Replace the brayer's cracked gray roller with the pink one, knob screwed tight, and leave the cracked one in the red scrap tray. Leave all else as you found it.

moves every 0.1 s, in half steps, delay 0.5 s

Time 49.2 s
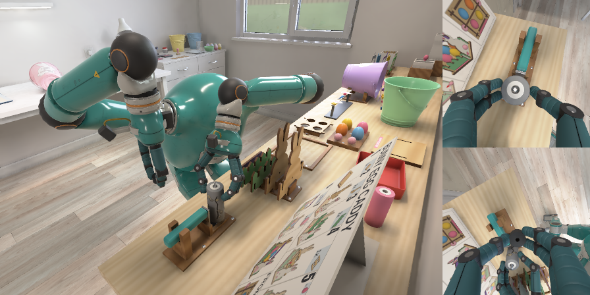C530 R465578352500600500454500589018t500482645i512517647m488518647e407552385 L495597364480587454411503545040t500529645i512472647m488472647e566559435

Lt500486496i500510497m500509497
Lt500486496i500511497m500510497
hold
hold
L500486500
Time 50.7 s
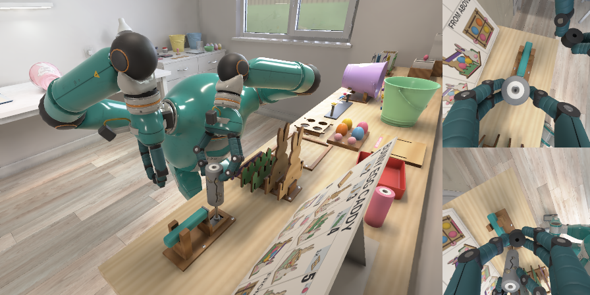C530 R465578352500600500454500589018t500482645i512517646m488517647e407552385 L495576364480587454411503545033t500525645i512475647m488475647e560549437

L605488489
L606492492
L605494498
L605500510501502498500
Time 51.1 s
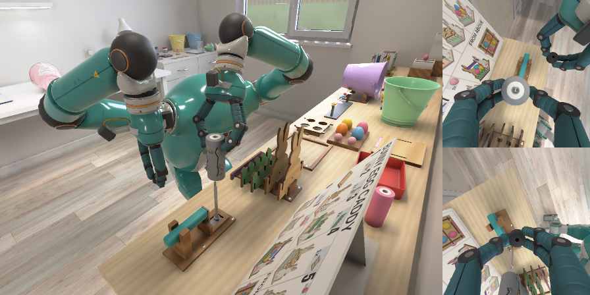C530 R465578352500600500454500589018t500482645i512517646m488517647e407552385 L500562364480587454411503545033t500525645i512475647m488475647e560543440

L605506521501504498500e572510535
L601512533501506498500
L596516541501508498500
L593520547503508499500
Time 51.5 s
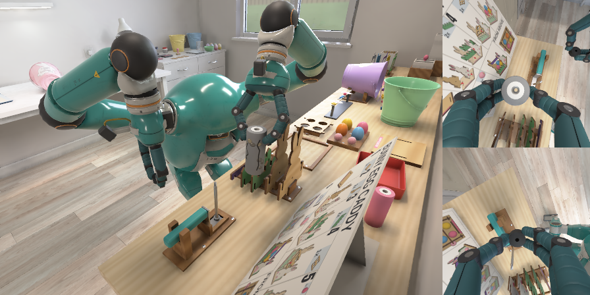C530 R465578352500600500454500589018t500482645i512517646m488517647e407552385 L523559362479587455411503546033t500525645i512475647m488475647e573545444

L591520550503506499500
L593520551503506499500
L594518549501506498500
L592518548500508500500
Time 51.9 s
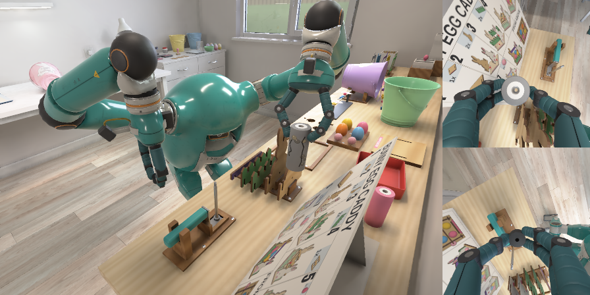C530 R465578352500600500454500589018t500482645i512517646m488517647e407552385 L545561368478587456413503549033t500525645i512475647m488475647e590549452

L591520550503508499500
L591520550503506499500
L592520548503506499500e534518557
L594520549501506498500e530512556
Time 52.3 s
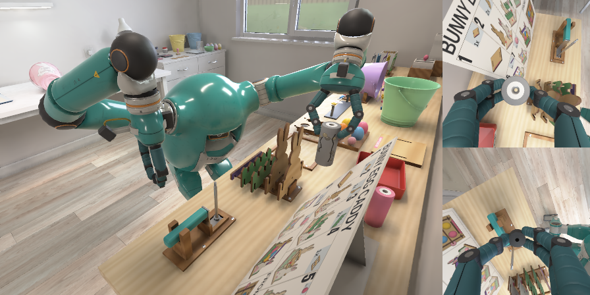C530 R465578352500600500454500589018t500482645i512517646m488517647e407552385 L568566380477588458416504554033t500525645i512475647m488475647e604555464

L594522549501508498500
L593530547503508499500
L589536542
L579546536500502500500
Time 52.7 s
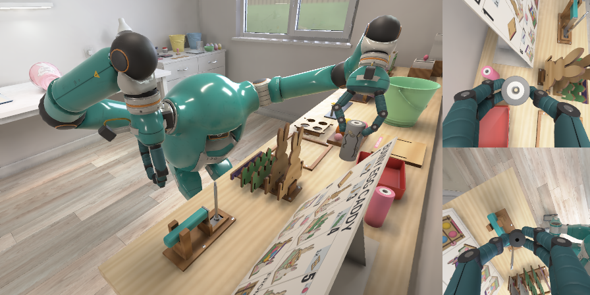C530 R465578352500600500454500589018t500482645i512517646m488517647e407552385 L586570390475588460418503558033t500525645i512475647m488475647e613560477

L566550526
L546542517
L527526509
L511512504
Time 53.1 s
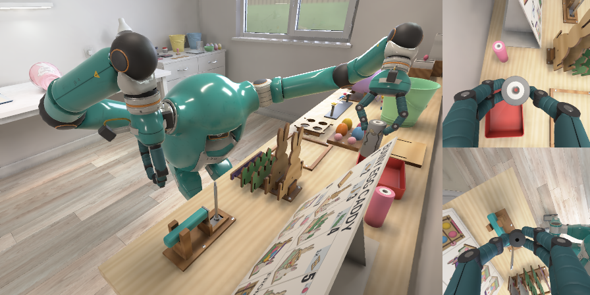C530 R465578352500600500454500589018t500482645i512517646m488517647e407552385 L609577401473588462422503562033t500525645i512475647m488475647e618564487

hold
hold
hold
hold
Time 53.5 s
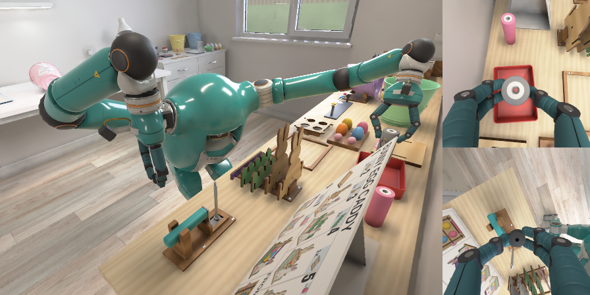C530 R465578352500600500454500589018t500482645i512517646m488517647e407552385 L620586406473588462422503563033t500525645i512475647m488475647e620568493

L500510500
L500522500
L500540500
L500552500
L500546500
